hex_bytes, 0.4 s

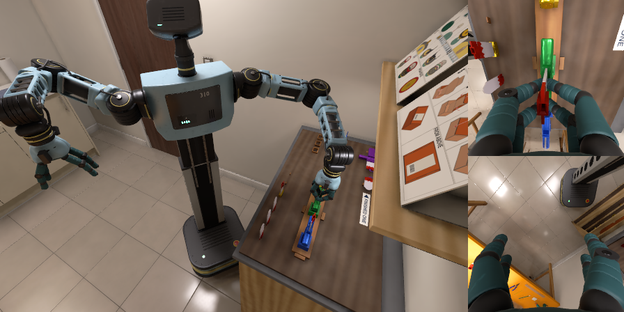R -513 456 451, 0 100 0, 93 0 37, 112, tips 19 -66 131, 19 66 131, -19 66 131, -19 -66 131. L 323 699 541, -5 100 3, 88 5 -48, 0, tips 19 5 128, 19 -6 130, -19 -4 130, -19 4 130. Base. Camera 1725, -2 66 75, 100 3 0

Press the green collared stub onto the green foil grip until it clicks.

80B7F98008008008000008008008008008008008008008008008008008017F57FA800800800FEE800800800800800800800800800800800800800800800
